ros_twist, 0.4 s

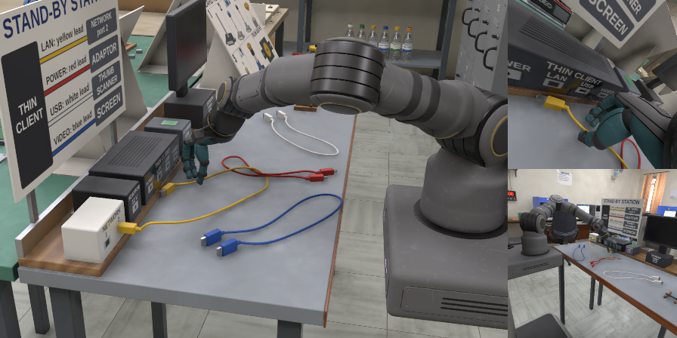R 541 -141 16, 6 6 -100, 72 -69 0, 19, tips 13 24 105, 18 55 105, 3 55 106. Base. Camera 253 924 552, 14 -89 -43, -99 -17 2

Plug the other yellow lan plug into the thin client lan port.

twist: {linear: {x: 0.000, y: 0.000, z: -0.002}, angular: {x: 0.00, y: 0.00, z: 0.00}}
gripper: {position: 0.017}
thumb: {thumb_x: 0.000, thumb_y: 0.008, thumb_z: 0.000}
index: {index_x: 0.000, index_y: -0.006, index_z: -0.001}
middle: {middle_x: 0.000, middle_y: -0.005, middle_z: 0.000}
cmd_vel: {linear: {x: 0.000, y: 0.000}, angular: {z: 0.000}}
